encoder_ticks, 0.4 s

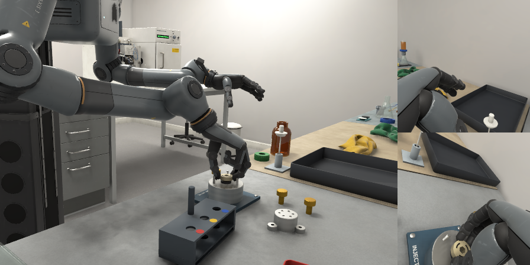R joints -9 42 -38 116 -3 -52 53, 447 -191 68, 3 4 -100, 100 5 3, 23, tips 16 24 123, 25 63 125, 6 64 124, -14 43 56. L joints -12 34 -24 117 -1 -21 75, 540 152 216, 43 -64 -64, -90 -29 -33, 96, tips 17 13 122, 29 -106 123, 6 -107 125, -18 -107 121. Torso joints 773. Base. Camera 342 -971 337, 4 98 -21, 100 -3 4
1945,2524,1611,3367,2009,1453,2650,23,16,24,123,25,63,125,6,64,124,-14,43,56,1917,2431,1770,3380,2032,1806,2905,96,17,13,122,29,-106,123,6,-107,125,-18,-107,121,773,0,0,2048

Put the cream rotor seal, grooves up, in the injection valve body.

1933,2522,1619,3346,2017,1504,2655,7,20,61,108,24,46,117,6,47,116,-14,43,57,1920,2431,1769,3378,2033,1805,2905,96,17,13,122,29,-106,124,6,-107,125,-18,-107,121,772,0,0,2048
